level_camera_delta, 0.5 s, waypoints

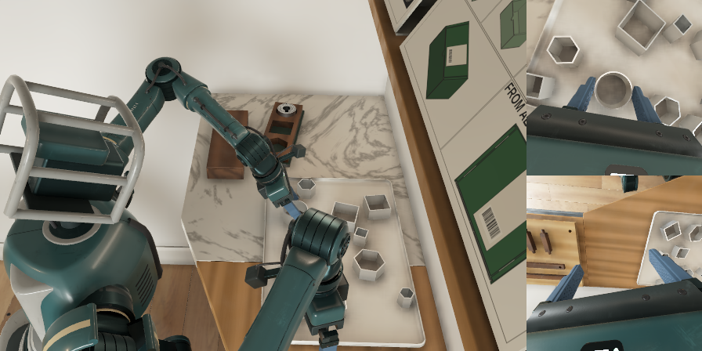R 75 739 501, 0 100 0, -27 0 96, 110. L 81 942 986, 49 87 6, 14 -1 -99, 61. Base. Camera 986, 0 65 76, 100 0 0

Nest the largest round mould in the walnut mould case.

R500500500 L499427546500493500491
